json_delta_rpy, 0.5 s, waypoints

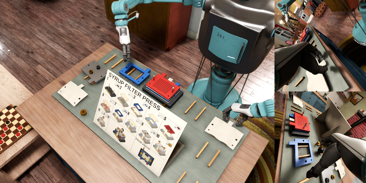R 557 -372 165, 0 0 -100, 70 72 0, 96, tips 15 -18 120, 21 112 121, 4 112 122. L 491 246 40, 17 -1 -98, 0 100 -1, 34, tips 15 -22 124, 21 -71 125, 4 -72 125. Base. Camera 1196 301 1012, -44 -42 -79, -66 75 -3

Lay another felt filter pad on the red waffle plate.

{"right": {"position": {"x": 0.0, "y": 0.3, "z": -0.3}, "thumb": {"thumb_x": 0.0, "thumb_y": -0.2, "thumb_z": -0.1}, "index": {"index_x": -0.1, "index_y": 0.1, "index_z": 0.0}, "middle": {"middle_x": 0.0, "middle_y": 0.1, "middle_z": -0.1}}, "left": {"position": {"x": 2.7, "y": -0.4, "z": -11.7}, "rotation": {"roll": 0.0, "pitch": 0.1, "yaw": -0.1}, "grip": 0.33, "thumb": {"thumb_x": 0.0, "thumb_y": -1.1, "thumb_z": 0.0}, "index": {"index_x": 0.0, "index_y": 2.0, "index_z": 0.0}, "middle": {"middle_x": 0.0, "middle_y": 1.0, "middle_z": 0.0}}, "base": {"forward": 0.2, "left": 0.0, "turn_left": 0.0}}
